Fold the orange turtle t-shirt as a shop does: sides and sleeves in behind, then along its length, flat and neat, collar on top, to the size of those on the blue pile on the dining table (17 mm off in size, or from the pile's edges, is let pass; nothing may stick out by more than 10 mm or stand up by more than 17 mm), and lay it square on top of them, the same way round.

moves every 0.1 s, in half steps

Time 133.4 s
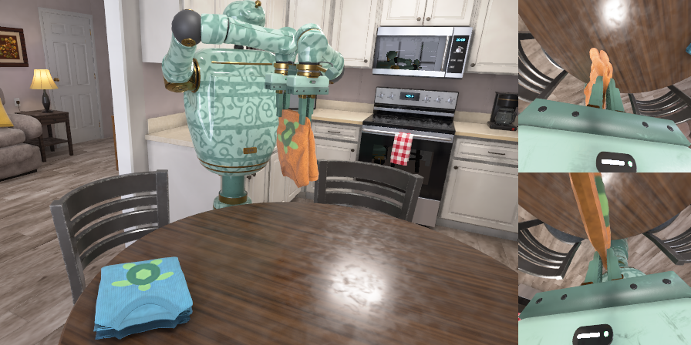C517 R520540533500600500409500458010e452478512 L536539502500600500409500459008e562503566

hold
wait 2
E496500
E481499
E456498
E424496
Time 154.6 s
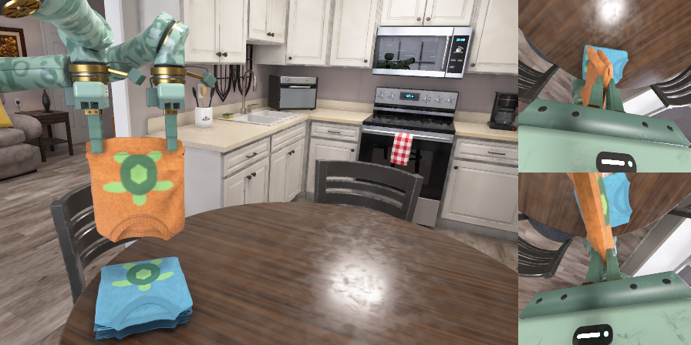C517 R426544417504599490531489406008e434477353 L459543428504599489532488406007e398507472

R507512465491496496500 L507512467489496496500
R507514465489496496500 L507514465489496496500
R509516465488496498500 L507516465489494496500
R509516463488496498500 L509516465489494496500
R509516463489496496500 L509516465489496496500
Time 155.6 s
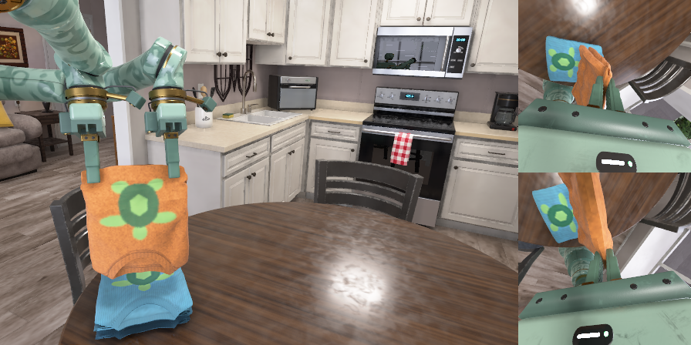C517 R431553398511595471535469412008e434476348 L464552411512595470534468412007e399517466

R510518469489500496500 L510518469491500496500
R510520471491500496500 L510518471491500496500
R509518473491500496500 L509516473491500496500
R509516473491500496500 L509516475491500496500
R509516477493500496500 L509514477493500496500
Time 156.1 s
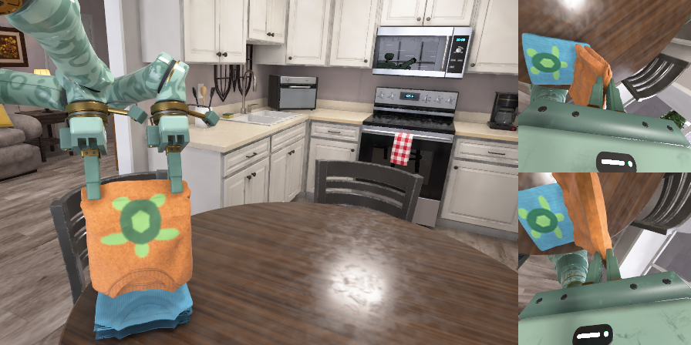C517 R434558391514592463533460415008e435477347 L467557404515592463533460415007e399522462

R508514479493500496500 L508514481493498496500
R508514481493500496500 L506514481493498496500
R507512483495500497500 L505512485493500496500
R505510487496500497500 L505508487
R504506491496500499500 L504504491
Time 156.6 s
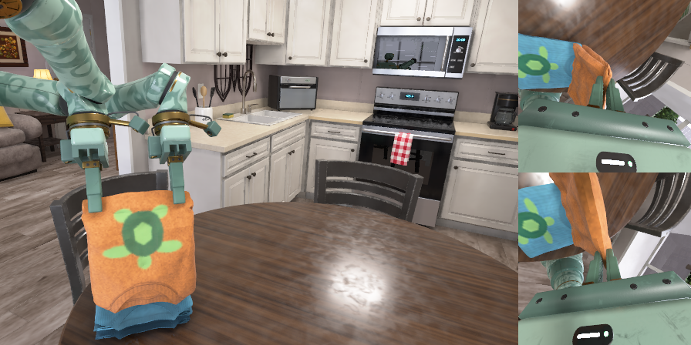C517 R436561387517589458532455417008e435478347 L469561400516589458532455417007e398525460

hold
L500498500498500500500
R498498502
hold
hold
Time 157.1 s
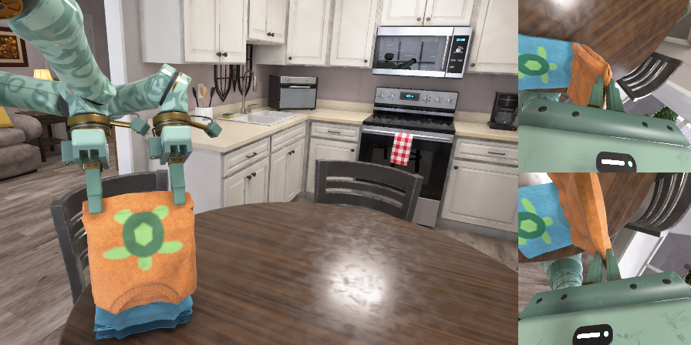C517 R436562386516589458532455417008e435478347 L469561400516589457532454417007e398525459

hold
L498500500
hold
hold
hold
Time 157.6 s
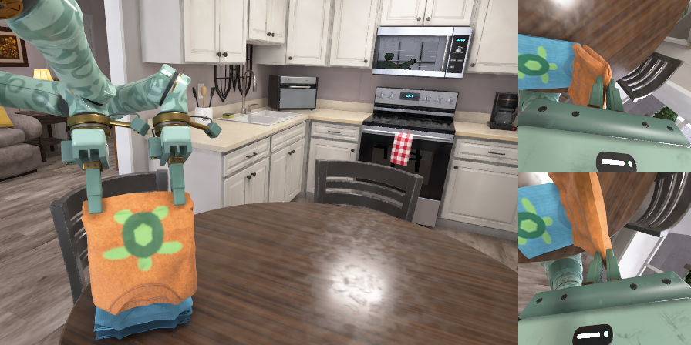C517 R436562386516589458532455417008e435478347 L469561400516589458532454417007e398525459

hold
hold
hold
hold
hold
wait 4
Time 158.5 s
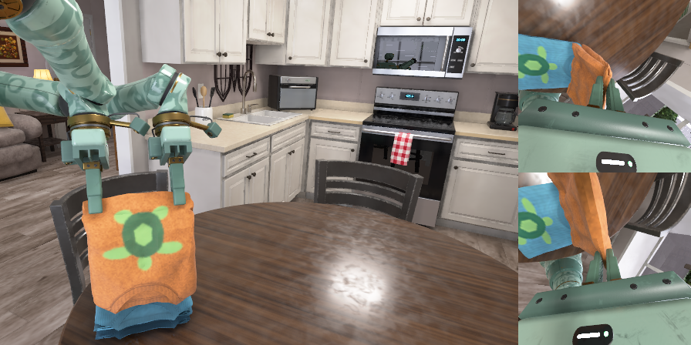C517 R436562386516589458532455417008e435478347 L469561399516589458532454417007e398525459

R502502492498500498500 L502502492498500500500
R505506485496500497500 L505506485496500499500
R506508481494500499500 L506508481495500497500
R506510481494500499500 L506510481495498497500
R506512483495500497500 L506512483495498497500
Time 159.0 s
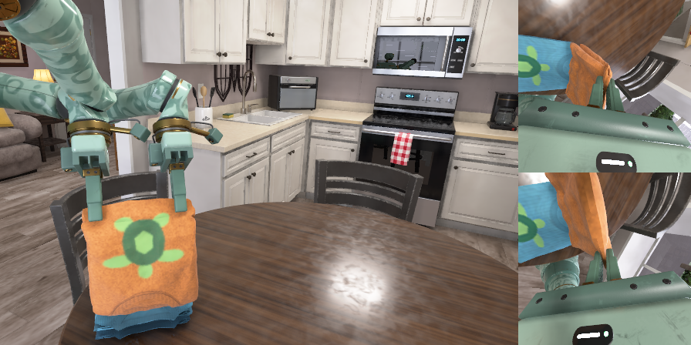C517 R438564383518587455532451419008e435479346 L470563395518587455532451419007e398526457

R505514485495500497500 L505514485495500497500
R502516488493500496500 L504516489493500496500
R501518494493500496500 L502518492492500498500
R500524500 L500522500494500499500
R497526505496500499500 L497526505
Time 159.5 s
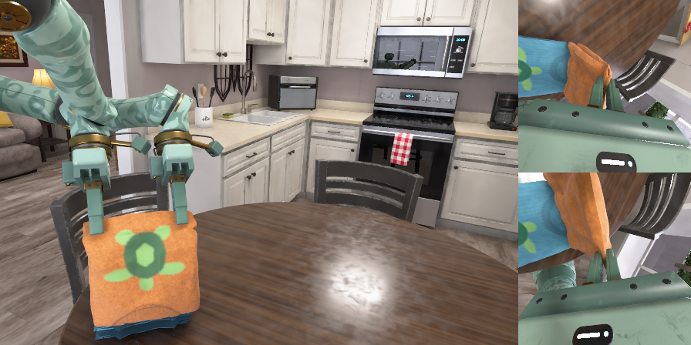C517 R438569381519585450531447421008e436481349 L471568394519584450531447421007e398530456

R494524509 L496524509496500497500
R493520513498500500500 L493520513
R490518520498498498500 L490516520496500499500
R488514528496498497500 L488514528
R488512530 L487512532496500499500e494516542
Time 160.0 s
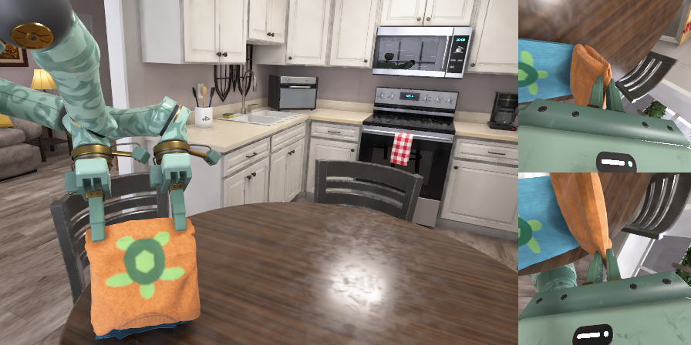C517 R436574386521583448530444423008e437485357 L469573399520583448530444423007e396536462

R486510530498500500500 L488512530
R486510530498500500500 L486510528
R486510528 L486510528498500500500
R488510528498500500500 L488510528496500499500
R488510528 L488510528496500499500
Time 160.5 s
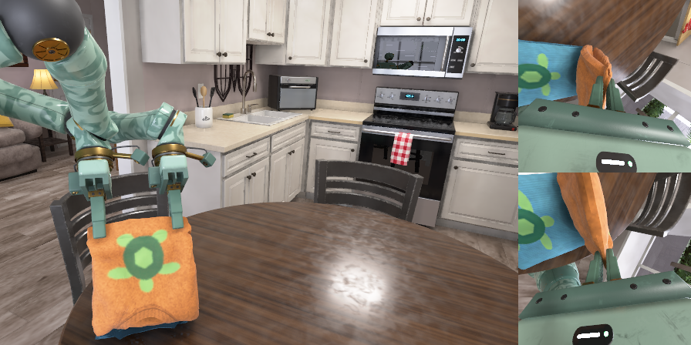C517 R433577393521582447530443424008e436488366 L466576406521582446530442424007e393540472

R488512528498500500500 L488510528
R489512526496500497500 L491510527498500498500
R489512522 L491512523496500497500
R490514520 L490514520496500499500
R490514518498500500500 L490514518496500499500
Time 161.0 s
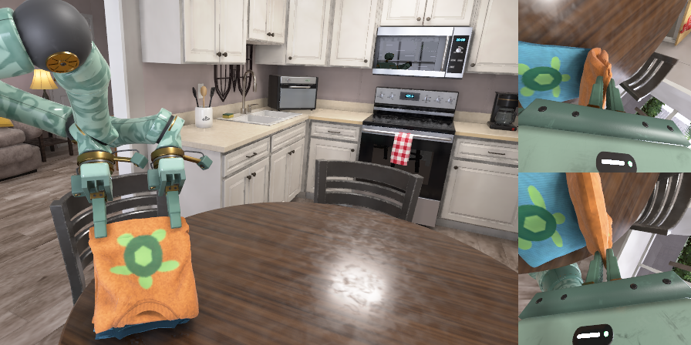C517 R431581400522581445529441425008e434492374 L463580413522580444529440425007e390544479

R493514517496500499500 L493516517496500499500
R493516517496500499500 L493516515496500499500
R493516515496500497500 L493516515
R493514513 L493514513496500499500
R494514511498500500500 L496512511
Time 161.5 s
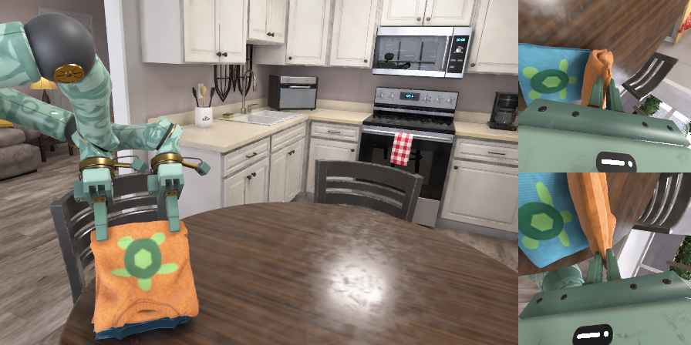C517 R429585404523579442528438427008e432496381 L462584417522578442529438427007e386548482

R494514509498500500500 L496512509
R496510507 L496512507498500500500
R497506504
hold
hold
R500498500498500500500
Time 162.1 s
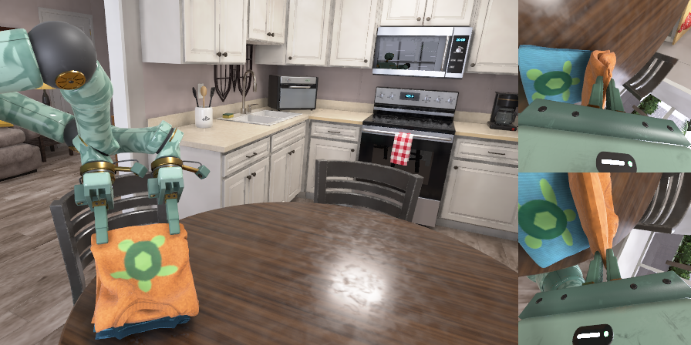C517 R429587405523578442528438427008e431499383 L462586418523578441528437428007e385550483

hold
hold
hold
hold
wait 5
R497504504 L497504505498500498500
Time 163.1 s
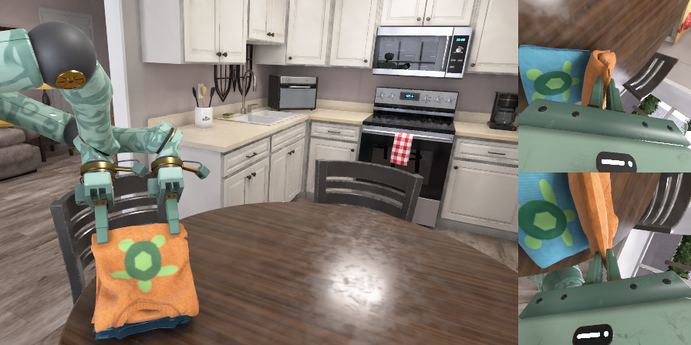C517 R429587405523578441528437428008e431499384 L462586418523578441528437428007e385550483

R494508509498500500500 L496508511
R491512514 L493512515498500500500
R491514516496500497500 L493514515496500499500
R493516517e492524521 L493516515
R493518517496500499500e490526518 L493518517496500497500
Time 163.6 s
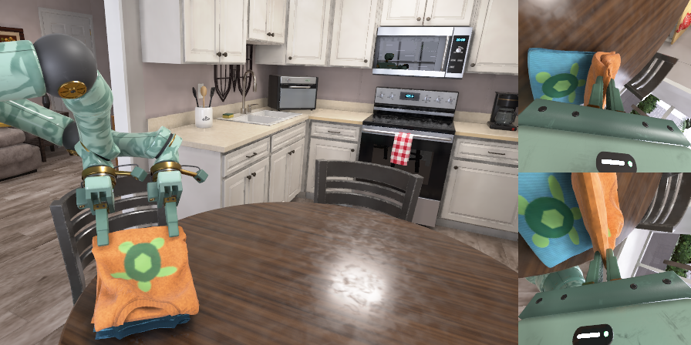C517 R427591409524576439527435429008e429502388 L460590422523576440528435429007e382553486

R492522519e493534517 L492522521496500499500
R492522521496500497500e490538518 L492522521494500499500
R490524520496498497500e491542516 L490524518494500499500
R490526518495498497500e489544516 L490526518495500497500
R492526519495500497500e487544516 L492526519495500497500
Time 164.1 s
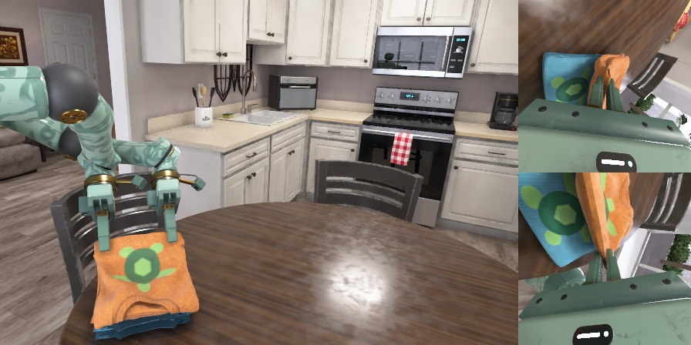C517 R425597414525573436527432432008e426513393 L458596427525573436526432432007e377557489

R492526519495500497500e484546517 L494526519495500497500
R493526517495500497500e483540515 L493526517494500499500
R491526516e483540515 L493526515494500499500
R493524515496500499500e480534516 L493524515495498497500
R493524515496498499500e478532518 L493524515495498497500
